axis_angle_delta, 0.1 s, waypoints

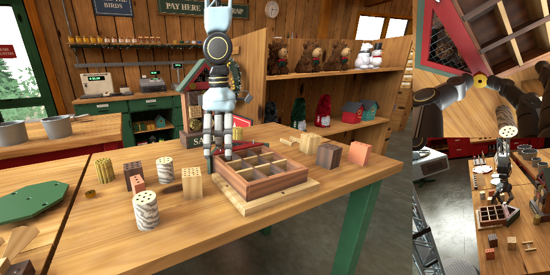R 579 -118 104, 0 0 -100, -45 89 0, 20, tips 0 -25 175, 30 95 176, 0 19 177, -30 95 176. Base. Camera 272 388 325, 55 -77 -33, -82 -57 -5

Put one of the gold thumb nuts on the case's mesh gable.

position: 0.0 0.0 -0.8; rotation: 0.23 -0.94 -0.24 0.3; gripper: 0.6; thumb: 0.0 1.2 -0.4; index: 0.0 0.0 -0.1; middle: 0.0 -1.8 -0.7; ring: 0.0 0.0 0.0
base: 0.0 0.0 0.1
